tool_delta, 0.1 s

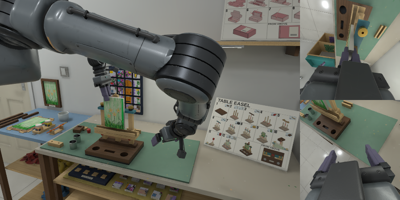R 65 401 755, -28 68 68, 92 0 39, 94. L -220 295 1013, 24 97 -9, 34 0 94, 13. Base. Camera 605, 0 29 96, 100 0 0

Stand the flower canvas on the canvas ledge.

R500500500 L503499500499498500487 B500500500
